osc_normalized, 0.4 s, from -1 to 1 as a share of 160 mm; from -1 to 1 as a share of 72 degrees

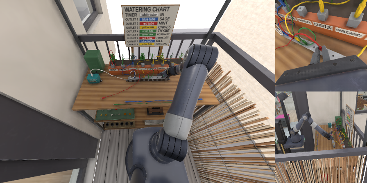R 650 -82 82, 54 45 -71, 63 -78 0, 11. Base. Camera 14 150 697, 58 -3 -81, -4 -100 0

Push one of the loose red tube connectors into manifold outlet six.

[0.003, 0.005, 0.010, 0.000, 0.000, 0.000, 1.00, 0.000, 0.000, 0.000]
